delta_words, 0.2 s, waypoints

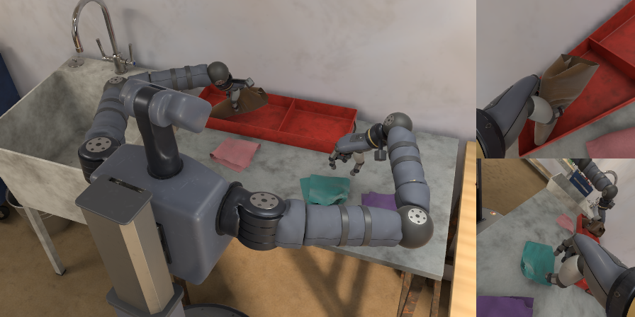R 247 1025 1033, -9 99 4, -92 -10 39, 26, tips 15 18 125, 15 75 126, 7 43 74, -10 40 66, -21 39 59. L -67 1060 1405, -3 100 -3, -38 -4 -92, 13, tips 18 -34 124, 20 -60 125, 4 -63 125, -12 -59 122, -27 -68 109. Base. Camera 1141, -4 68 73, 100 6 0

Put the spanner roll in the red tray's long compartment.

R right 0 tipaway 1 cw 1 tipleft 1 open 1t500500500i500500500m500500500r500500500l500500500 L right 2 down 4 away 4 tipaway 2 cw 3 tipleft 5 close 13t499480493i500511497m500505498r500504498l500500500 B500500500
